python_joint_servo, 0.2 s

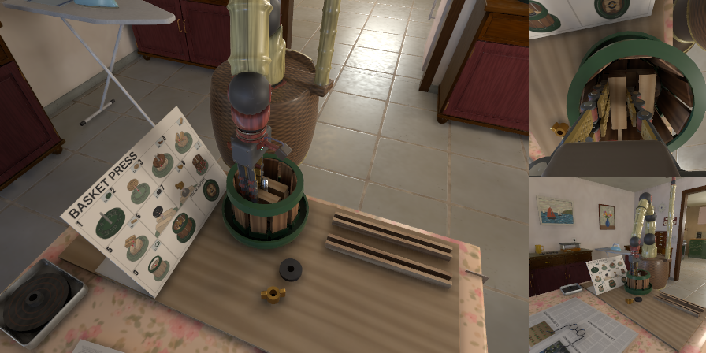R joints -29 2 43 107 1 29 117, 402 211 921, -2 -1 -100, -100 -2 2, 26. Torso joints 264. Base. Camera 852 516 1519, -60 -36 -71, -52 86 0
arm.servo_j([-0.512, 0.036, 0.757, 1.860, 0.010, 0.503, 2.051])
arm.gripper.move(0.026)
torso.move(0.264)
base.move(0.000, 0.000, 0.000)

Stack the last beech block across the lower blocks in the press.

arm.servo_j([-0.513, 0.039, 0.762, 1.859, 0.009, 0.490, 2.052])
arm.gripper.move(0.041)
